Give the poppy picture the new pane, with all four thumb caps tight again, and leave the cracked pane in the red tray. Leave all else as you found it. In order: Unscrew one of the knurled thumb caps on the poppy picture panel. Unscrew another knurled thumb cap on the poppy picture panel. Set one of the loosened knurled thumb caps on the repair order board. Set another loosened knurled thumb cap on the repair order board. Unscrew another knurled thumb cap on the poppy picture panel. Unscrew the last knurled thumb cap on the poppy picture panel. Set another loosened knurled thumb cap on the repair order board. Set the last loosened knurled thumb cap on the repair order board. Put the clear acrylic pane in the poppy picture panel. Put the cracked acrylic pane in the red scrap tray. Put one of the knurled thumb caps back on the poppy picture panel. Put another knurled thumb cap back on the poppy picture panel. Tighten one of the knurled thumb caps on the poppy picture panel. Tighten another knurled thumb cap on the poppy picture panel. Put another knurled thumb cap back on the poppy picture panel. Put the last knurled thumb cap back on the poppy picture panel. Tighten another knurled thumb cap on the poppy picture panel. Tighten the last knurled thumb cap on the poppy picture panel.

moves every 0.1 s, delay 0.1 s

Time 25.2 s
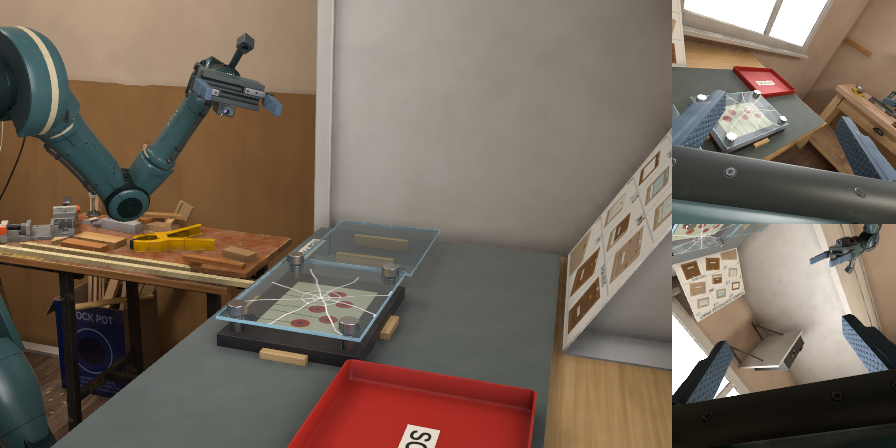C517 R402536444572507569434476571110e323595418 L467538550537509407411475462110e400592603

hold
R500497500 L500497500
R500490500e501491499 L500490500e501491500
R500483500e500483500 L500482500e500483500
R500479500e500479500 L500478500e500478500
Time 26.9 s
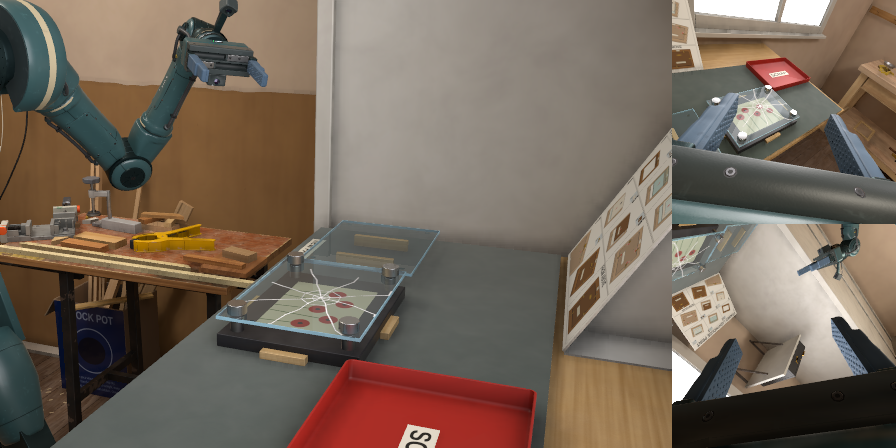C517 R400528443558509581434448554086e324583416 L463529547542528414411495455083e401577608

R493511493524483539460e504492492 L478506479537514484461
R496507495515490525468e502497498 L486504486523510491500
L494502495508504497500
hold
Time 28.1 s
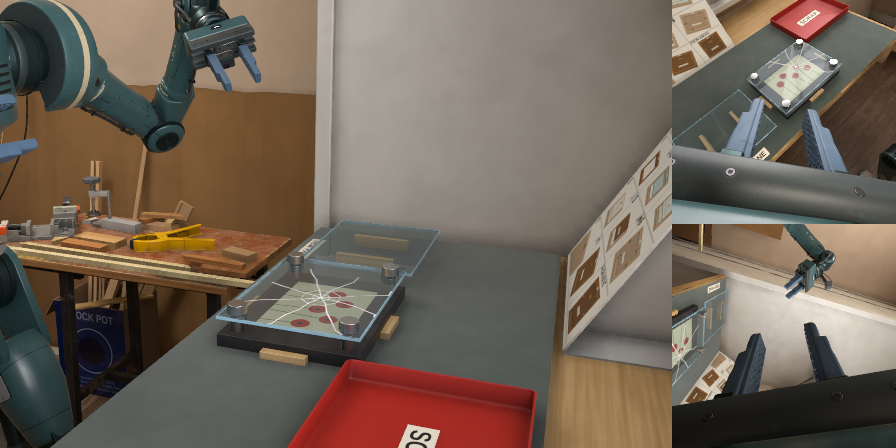C517 R423532448528505596455413517040e349579412 L469530553547554430412529463039e414561624

B545531550
L500500500 B540528544
B532522535
B520514522
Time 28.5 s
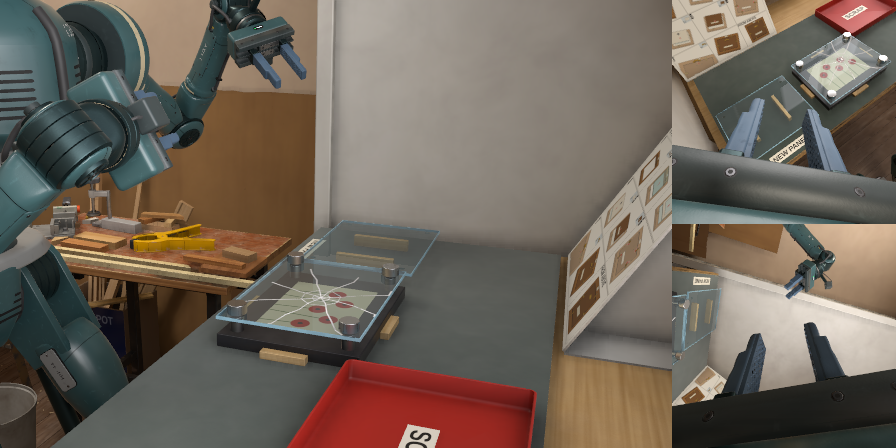C517 R459532464512505599453412510040e395579418 L488531575557555438418528450039e422561638

B508505509
hold
hold
hold
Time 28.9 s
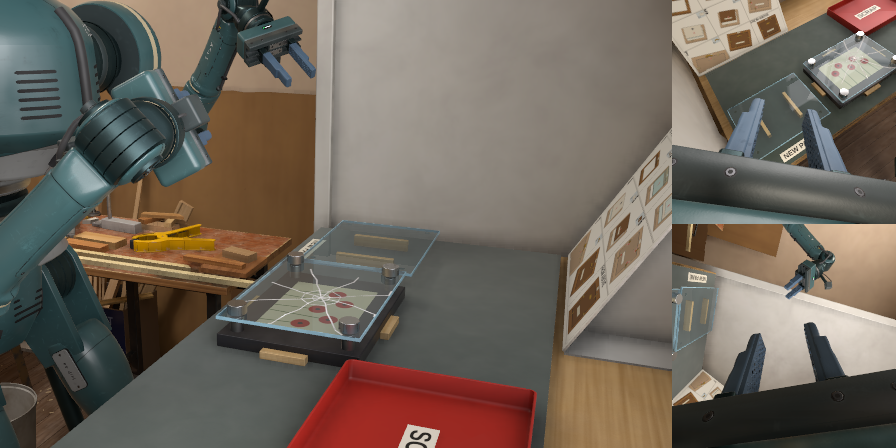C517 R461532466511505599452413509040e399579419 L488530577558554439419529449039e423561639

hold
hold
hold
R500502499501499507500 L499501495504505500500
R500503497503498516500 L497503488507511500500
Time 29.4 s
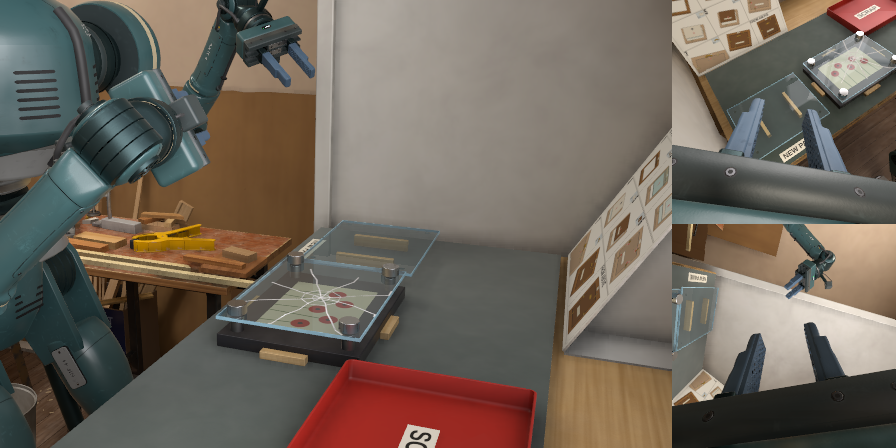C517 R461532466511505599454412509040e399579418 L488530577557555439419529449039e423560640

R500506495505498529500 L495505475510522499500
R501509493507498541500 L492507462509532499500
R502511492507499548500 L490508452496537501500
R503512491507500551500e485496488 L489508446482537506500
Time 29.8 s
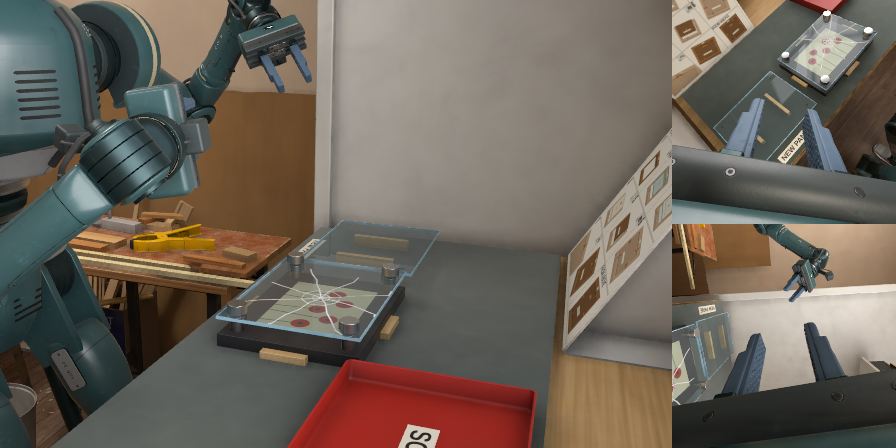C517 R461534464507500600491400500040e396578416 L486532567538562432408535480039e428551642

R505513492506503551500e482496488 L492508449473525517500
R506513492506506552500 L497508455470512528500
R507513492507508552500 L501507464472502537500
R509514492508511550500 L504507473477496541500
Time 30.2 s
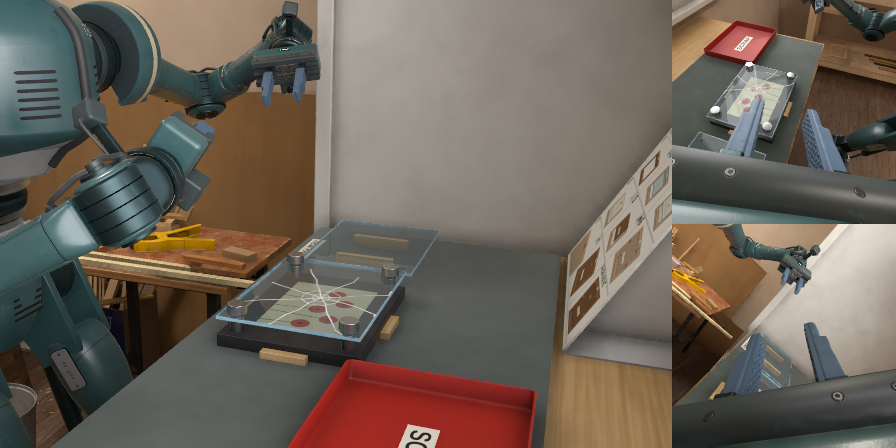C517 R463541460517494598570431484040e384575408 L482537543492532406401503510039e435549641

R510514493511514549500 L506508478481491543500
R511514493515516548500e469490488 L508509480484488543500
R512514493518517545500 L510511482486484543500
R514515492521519544500 L513514484488481542500
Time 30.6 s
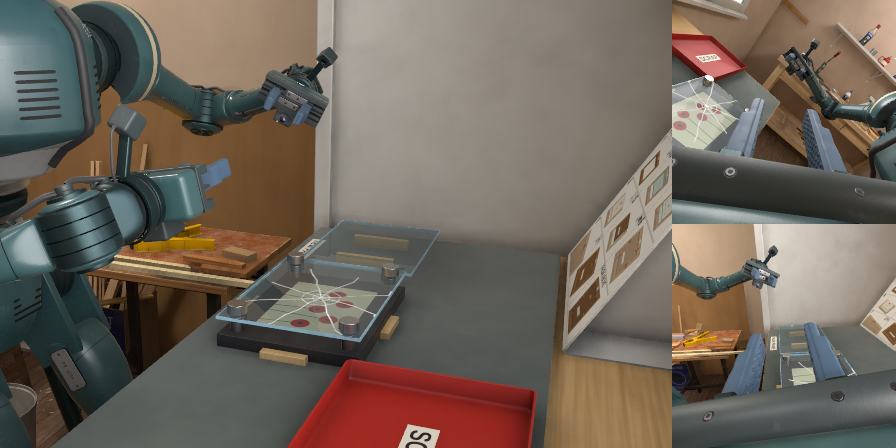C517 R467546457539494592592490461040e374571403 L484539534493504400413450504039e434556638

R515515492525521542500 L515517486489478541500
R516514493528522538500 L516519487490475538500
R516512494529520532500 L517522487493473529500
R515511494528518527500 L518523488496472520500
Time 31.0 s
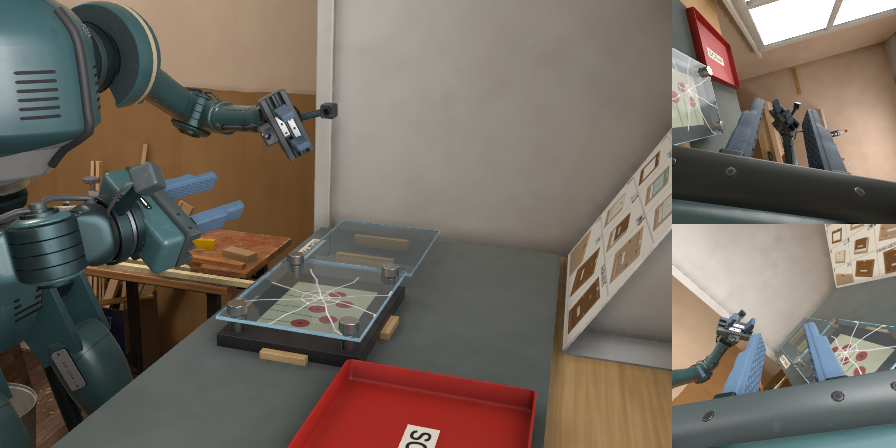C517 R474553454571494570556565449040e362563399 L491548527531494405465406494039e431554640

R515510494526518522500 L516524490503476512500e526488496
R514509495523518517500 L512524493514484502500e528487494
R513509496521517515500 L509525493523490496500e527491492
R513509497520517514500e507510505 L507524493526494494500e525497489
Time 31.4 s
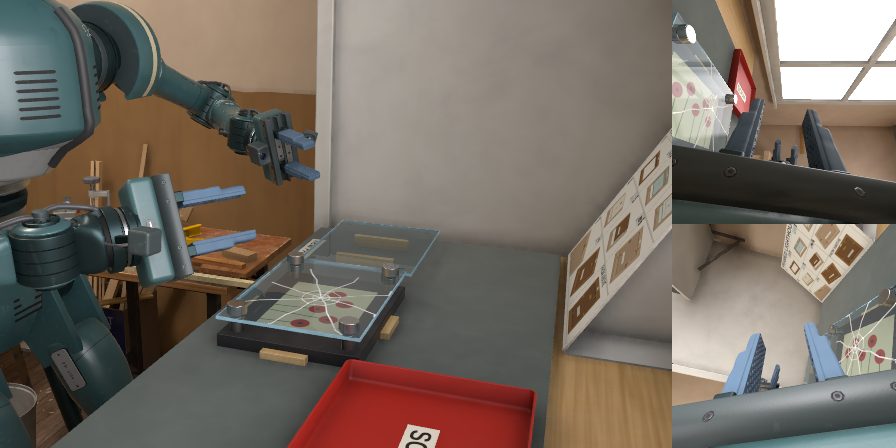C517 R480557451587494549525591468040e361562398 L496557522557506418481404480039e440550638

R516511497521520515500e512521512 L503523493529500496500
R518514497522522518500e518529519 L500521495532505498500
R519514497522523520500e526532525 L499520496534508499500
R521518499521524526500e540534531 L497519496535512501500
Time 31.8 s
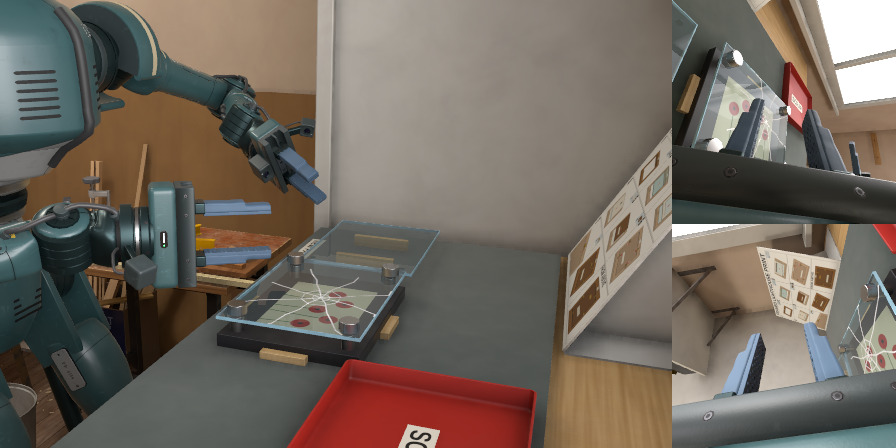C517 R488562450598506517494600502040e370573405 L497567519559538429473426438039e454545631

R523521501520524531500 L495518497537517503500
R524523503518522536500 L493516498537521505500
R522523505516519540500 L492514499535524506500
R519521508515516543500e578484534 L491513500533527508500
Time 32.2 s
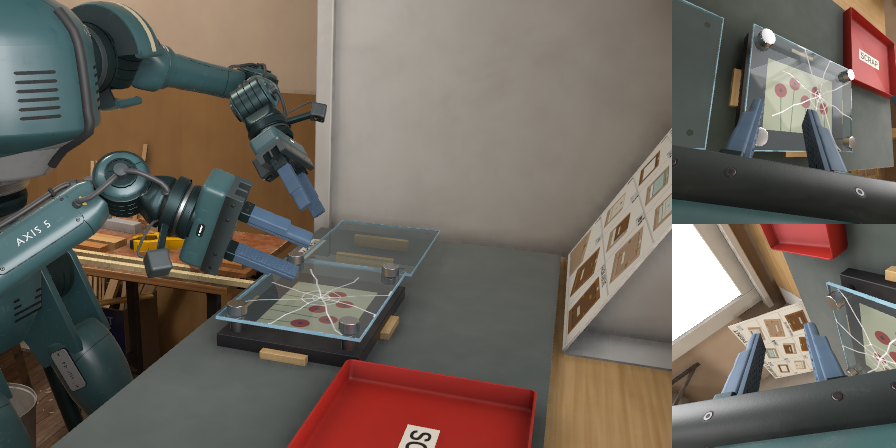C517 R497570450591542494462586535040e391581416 L496574517544570444457462418039e464540623

R517519510514514544500e573473534 L490511501532528511500
R514515510512511542500e563466531 L491509502529526511500
R512511510509508537500e551464528 L493506502524522511500
R510509509507507532500e542464527 L494505502520518510500
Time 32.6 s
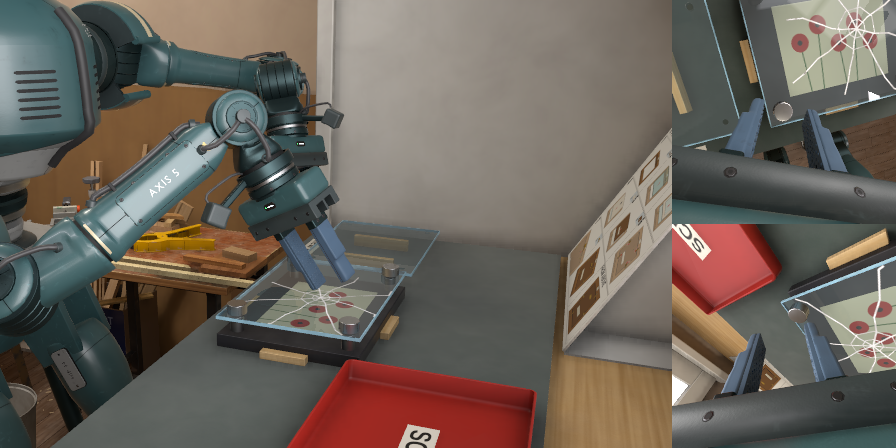C517 R506578454540591497430533564040e427567432 L492580518515596476426494433039e478533605

R509508508504506528500 L495504502517516509500
R507506505500504522500 L496503502513512507500e509493479
R504504503499502515500 L498501501509507504500e506494486
R501502500499501506500 L499500501504503501500
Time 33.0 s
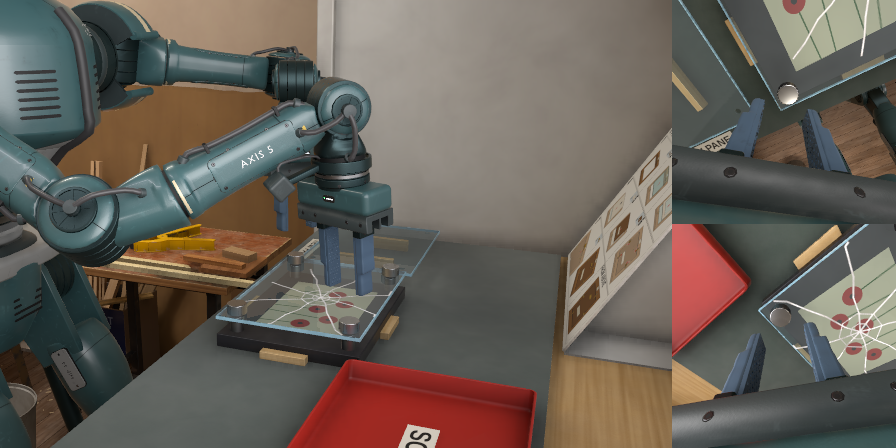C517 R509581458503600501429502570040e440553442 L490581519501600498414500450039e482530595

R500501499
hold
hold
hold
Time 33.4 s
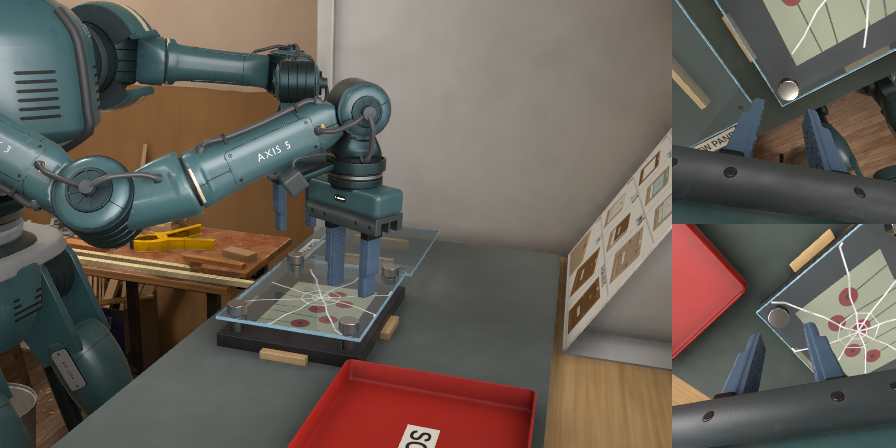C517 R510581458500600500429500571040e440553443 L489581519500600500413500451039e482530594

hold
R500501499
hold
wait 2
R500505499500502500500 L500505498
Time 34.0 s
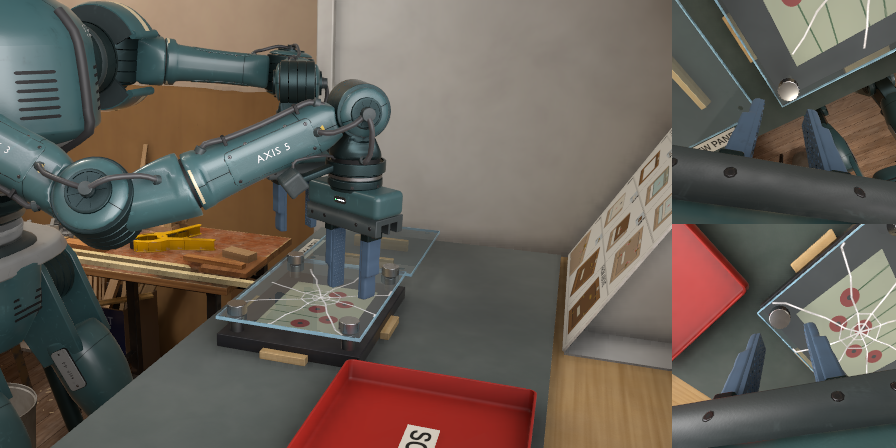C517 R510581457500600500429500571040e440553443 L489581519500600500413500451039e482530594

R500510498500503500500 L500511497
R500516497500504500500 L500517496
R500519496500505500500 L501520495
R500518497500504500500 L500520496
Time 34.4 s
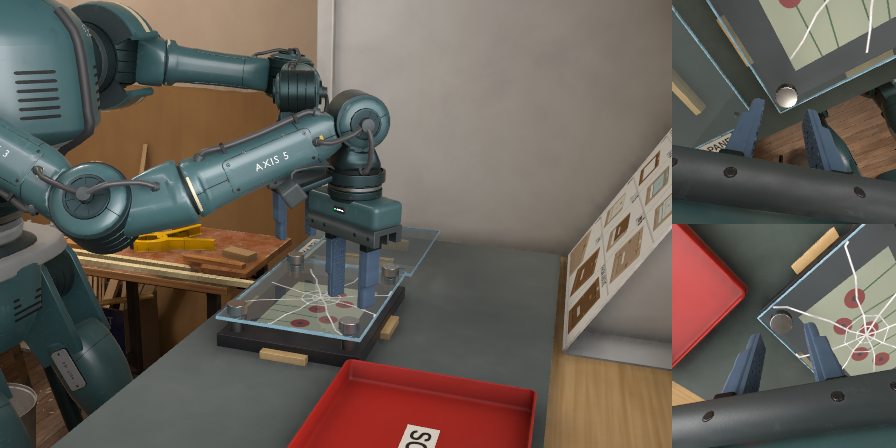C517 R510587456500600500433500574040e439556443 L490587518500600500413500451039e482533593

R500515499500502500500 L500516498
R500511500 L500512499
R500507500 L501508500
L500504500
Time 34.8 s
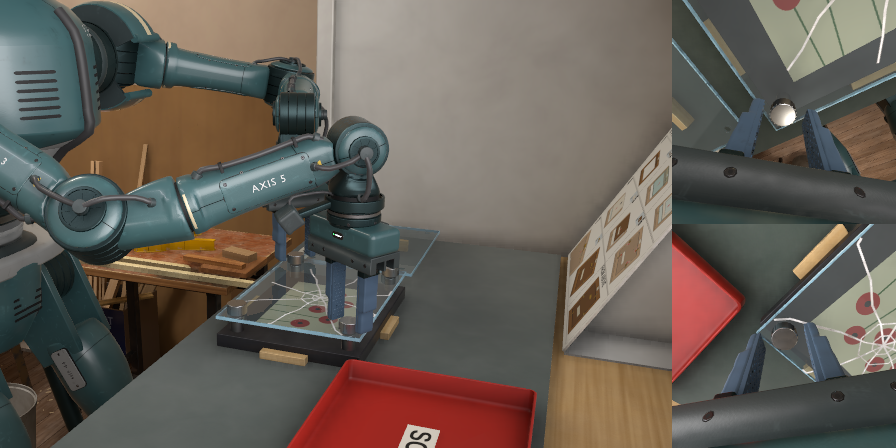C517 R510592456500600500435500576040e438558443 L490593517500600500413500451039e482536592

hold
hold
L500500500
R500500500500500500460 L500500500500500501460
hold
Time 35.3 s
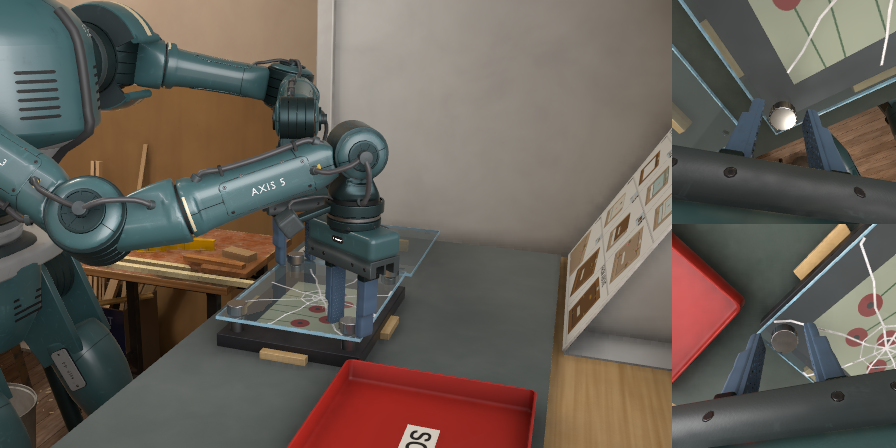C517 R510593456500600500435500576040e438558443 L490594517500600500413500451039e482536592

L500500500500500500500
hold
hold
hold
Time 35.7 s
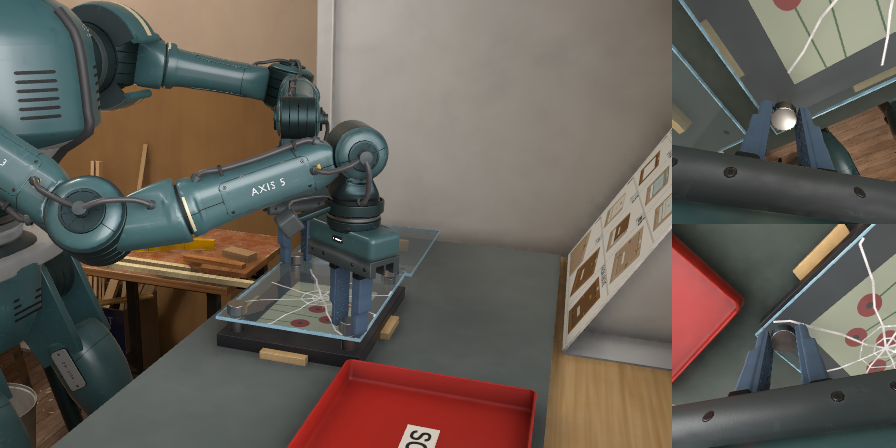C517 R509593456500600500435500576024e438558443 L490594517500600500413500451024e482536592

R500500500500496500500 L500500500500496500500
R500500500500476500500 L500500500500476500500
R500500500500453500500 L500500500500453499500
R500500500501443500500 L500500500501442499500e500501499
